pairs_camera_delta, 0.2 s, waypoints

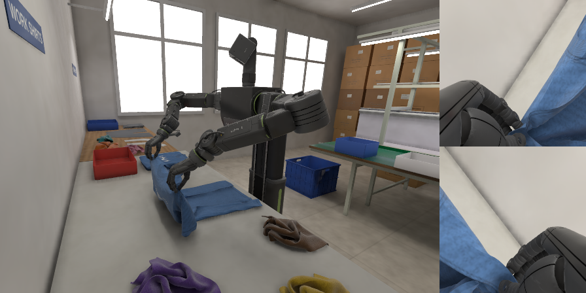R -330 57 1055, -11 98 15, -67 4 -74, 1, tips 14 35 102, 17 49 105, 4 49 105, -11 45 103, -24 46 92. L -142 142 733, -14 96 23, 99 13 8, 0, tips 13 -36 103, 18 -49 105, 3 -49 105, -11 -43 102, -23 -45 92. Base. Camera 514, 3 -97 -24

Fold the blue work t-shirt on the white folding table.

R: position x=-25 y=+11 z=-11 rotation rx=-1.4 ry=+1.6 rz=+1.8 grip=-1 thumb thumb_x=+1 thumb_y=+12 thumb_z=-5 index index_x=+0 index_y=-9 index_z=-3 middle middle_x=+0 middle_y=-3 middle_z=-1 ring ring_x=+0 ring_y=+0 ring_z=+0 little little_x=+0 little_y=+1 little_z=+0 | L: position x=-24 y=+11 z=-13 rotation rx=-0.3 ry=-3.7 rz=+1.7 thumb thumb_x=+1 thumb_y=-12 thumb_z=-5 index index_x=-1 index_y=+9 index_z=-3 middle middle_x=+0 middle_y=+5 middle_z=-2 ring ring_x=+0 ring_y=+0 ring_z=+0 little little_x=+0 little_y=+0 little_z=+0 | base forward=+0 left=+0 turn_left=+0.0
